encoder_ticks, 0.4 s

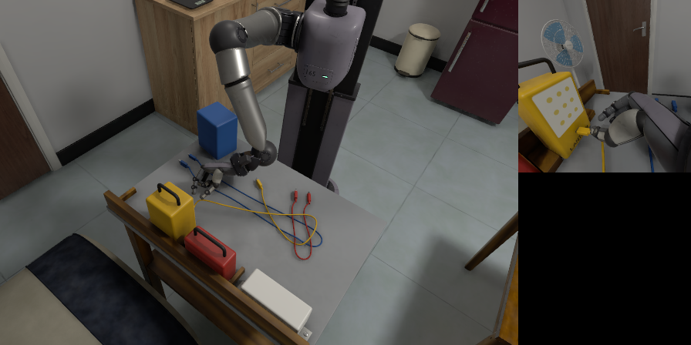R joints 108 11 31 98 57 85 40, 574 -175 70, 84 -17 -51, -20 -98 -1, 5, tips 13 26 104, 13 52 105, 5 37 62, -9 34 56. Torso joints 707. Base. Camera 1076 136 788, -65 -20 -73, -36 93 7
3281,2176,2400,3161,2693,3014,2509,5,13,26,104,13,52,105,5,37,62,-9,34,56,707,0,0,2048

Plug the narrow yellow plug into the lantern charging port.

3265,2168,2396,3139,2691,3015,2508,8,13,24,104,13,54,105,5,37,63,-9,34,56,707,0,0,2048
